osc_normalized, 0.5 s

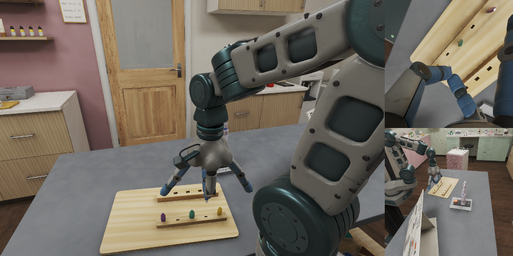R 412 151 966, 1 0 -100, 98 -21 1, 0, tips 0 -7 157, 108 0 151, 0 10 157, -107 0 151. Base. Camera 35 297 1322, 88 -25 -41, -27 -96 0

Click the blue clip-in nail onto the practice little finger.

[0.393, -0.248, 0.518, -0.003, 0.003, 0.091, 1.00, 0.000, 0.000, 0.000, 0.000, 0.000, 0.000, 0.000, 0.000, 0.000, 0.052, 0.000, 0.026, 0.000, 0.000, 0.000]
